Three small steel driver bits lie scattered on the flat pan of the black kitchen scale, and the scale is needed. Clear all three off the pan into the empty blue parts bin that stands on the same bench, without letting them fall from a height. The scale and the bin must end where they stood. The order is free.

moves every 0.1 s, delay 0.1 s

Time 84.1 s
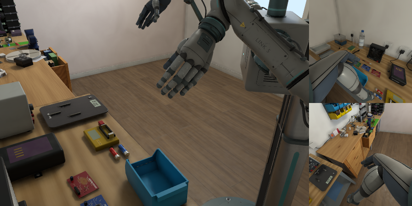C529 R491563536468572439437532571093t515490622i521603619m504605623r487605619l472601598e590530601 L504564396435575514515495599093t515510622i521397619m504395623r487394619l472398598e595578370

hold
Lm500501500
Li498500500m500515501r500508502l500502501
Li496500500m500539494r500536501l501519507
Li495500500m501557477r501558485l504543503
Lm502549466r503559464l508560482
Lm502528471r504536463l509547467
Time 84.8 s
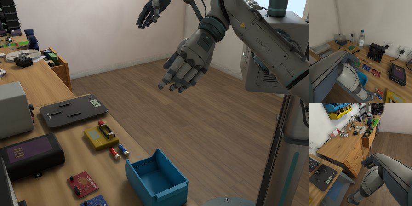C529 R491563536468572439437532571093t515490622i521603619m504605623r487605619l472601598e590530601 L504564396435575514515495599074t515510622i517397619m505446610r487444614l474431605e595578370

Lm501510485r503514474
Lm501503494l502506485
Lt500499500i500501500m500501498r500501494l502501495
L492501504498500502500t500488500i499511503r500501497l501501498
L481504509495501506500t500488500
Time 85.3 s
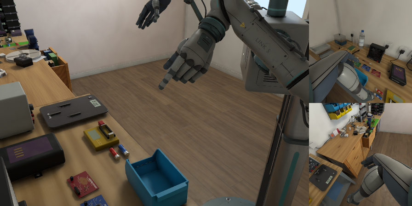C529 R491563536468572439437532571093t515490622i521603619m504605623r487605619l472601598e590530601 L504564396435574514515495599063t515509622i516398619m506464587r491468579l481467572e595578370

L471506513491501509500t500490500
L468506515489501512500t500491495i500507499
L468506516488502513500t500489487i500511488
L468507516486503514500t500491487i501512483
L471507514486504513500t501490489i501509486
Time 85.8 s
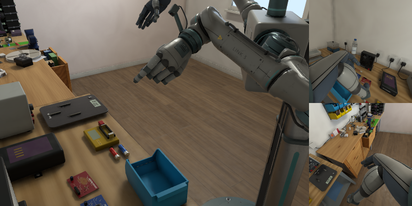C529 R491563536468572439437532571093t515490622i521603619m504605623r487605619l472601598e590530601 L488567403422562503517516597034t515489614i515416616m506464587r491469578l482468571e588575369

L473506514487505513500t502488493i502510494
L475506513487506512500t502488495i502511498
L477506513486506511500t501489498i502512499
L478506512486507511500t500497499i501504498m500500499r500500499l501500499
L478506512487508510500t501491496i502511495m500501497r500501496l501500497
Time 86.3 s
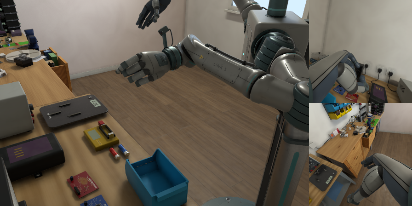C529 R491563536468572439437532571093t515490622i521603619m504605623r487605619l472601598e590530601 L473569411410543498519545587009t517473604i518433605m506464587r491469578l482468571e580572370

L478507512486509509500t500501500i500503500m500499500r500500499l501499500
L479507512486510509500t500500501m500500501r500500501
L480507512485511508500t499501502i499498502
L481507512486511506500t500493497i501508496m500501498r500501498l501500499
L482507512486511505500t500499500i499500500m500499500r500500499l500500501
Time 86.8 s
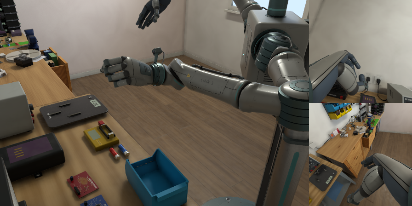C529 R491563536468572439437532571093t515490622i521603619m504605623r487605619l472601598e590530601 L461572418404528505524569568005t517470604i518437604m506464587r492469578l482467570e575571370

L483507512486512504500i499497501m500499501l500500501
L483507511486512503500
L484507511487512502500t500501501
L485508512487513501500
L485508513486513500500
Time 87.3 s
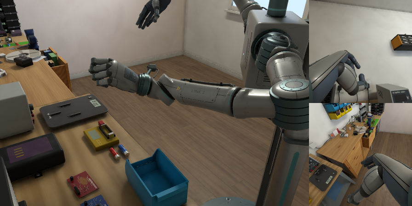C529 R491563536468572439437532571093t515490622i521603619m504605623r487605619l472601598e590530601 L452576425405526520532585542005t517469604i518436604m506463587r492469578l482468570e571571371

L486509512486513499500
L487509513486513499500
L488509513486513498500
L489509513486512496500
L489510513486512495500
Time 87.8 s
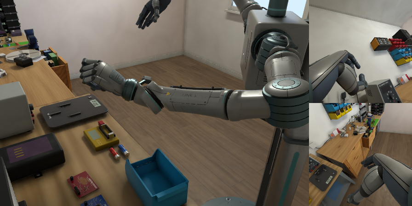C529 R491563536468572439437532571093t515490622i521603619m504605623r487605619l472601598e590530601 L445582432413535533540591509005t518469604i518436604m506463587r492469578l482468570e568571372

L490511514487512495500
L491511513487512494500
L491511514487512494500
L491511512487510494500
L492511511488509493500
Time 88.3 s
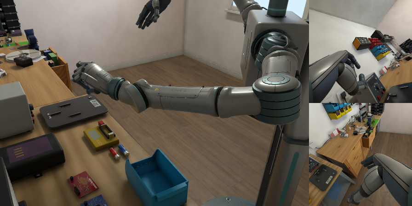C529 R491563536468572439437532571093t515490622i521603619m504605623r487605619l472601598e590530601 L440589440425553540547585477005t518469604i518436604m506463587r492469578l482468570e563569374

L493510510490508493500
L493510509491507494500
L493510510491507494500
L493511511490507493500
L492513512488508491500
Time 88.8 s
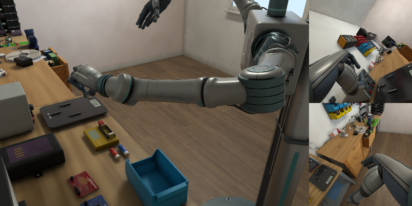C529 R491563536468572439437532571093t515490622i521603619m504605623r487605619l472601598e590530601 L437595445437568538552573455005t518469604i518436604m506463587r492469578l482468570e555565377

L491515511487508490500e473450529
L490516509486507490500e471447539
L489517509485507490500e470451549
L488519510484506489500e469460557
L488519511485506489500e471473560
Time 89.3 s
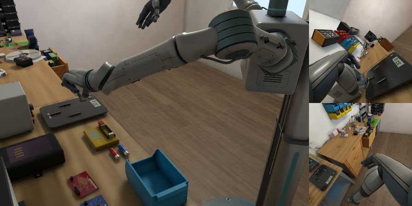C529 R491563536468573439437532571093t515490622i521603619m504605623r487605619l472601598e590530601 L431605450458588523555545430005t518469604i518436604m506463587r492469578l482468570e538537401

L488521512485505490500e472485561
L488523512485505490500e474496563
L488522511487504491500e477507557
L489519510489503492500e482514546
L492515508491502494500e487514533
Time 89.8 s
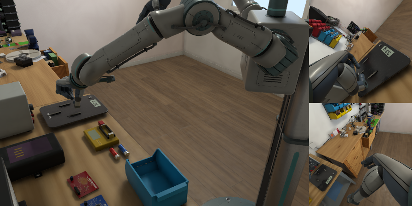C529 R491563536468573439437532571093t515490622i521603619m504605623r487605619l472601598e590530601 L426615455474596505554519418005t518469604i518436604m506463587r492469578l482468570e527535427

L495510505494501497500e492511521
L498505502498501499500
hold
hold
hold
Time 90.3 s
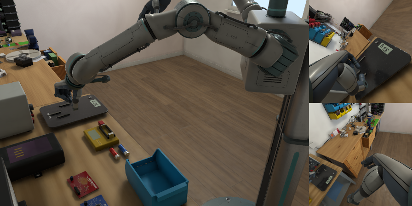C529 R491563536468572439437532571093t515490622i521603619m504605623r487605619l472601598e590530601 L425619457479598499553510416005t518469604i518436604m506463587r492469578l482468570e523540437

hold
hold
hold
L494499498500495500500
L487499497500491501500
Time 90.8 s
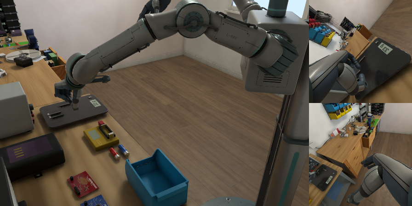C529 R491563536468572439437532571093t515490622i521603619m504605623r487605619l472601598e590530601 L424619457478598499554511416005t518469604i518436604m506463587r492469578l482468570e523540437

L485500498501488501500
L485500498501485501500
L485500497501484501500
L485499497501484502500
L486499497501486502500
